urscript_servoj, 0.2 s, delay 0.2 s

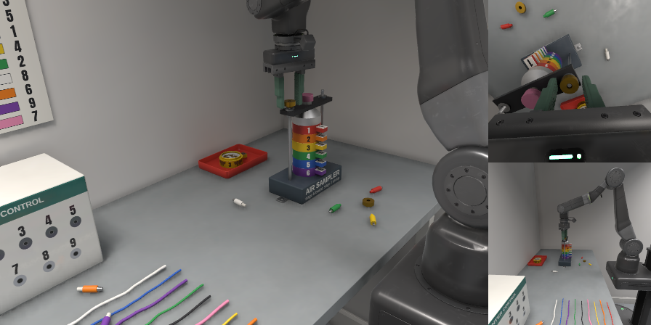R joints 7 28 82 0 70 -167, 526 -127 1051, 0 0 -100, 34 94 0, 38. Torso joints 459. Base. Camera -73 635 1323, 65 -65 -40, -72 -69 -5
servoj([0.1292, 0.4832, 1.4311, -0.0030, 1.2286, -2.9176])
rq_move(166)
set_torso([0.459])
set_base([0.000, 0.000, 0.0000])

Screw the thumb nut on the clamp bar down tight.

servoj([0.1283, 0.4842, 1.4295, -0.0028, 1.2306, -2.9182])
rq_move(255)
